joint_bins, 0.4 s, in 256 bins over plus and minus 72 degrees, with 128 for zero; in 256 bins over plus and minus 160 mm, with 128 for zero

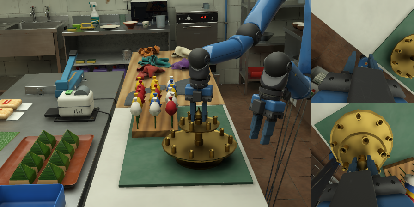R joints -47 46 45 0 -91 -30, 492 229 178, 1 0 -100, 98 -22 1, 29. L joints 52 1 122 6 -109 -19, 333 502 218, 21 12 -97, 50 -87 0, 38. Torso joints 842. Base. Camera 606 1625 738, 3 -94 -34, -100 -2 -4

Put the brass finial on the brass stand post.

128 129 127 128 128 219 0 128 128 128 128 128 128 102 128 128 128 128
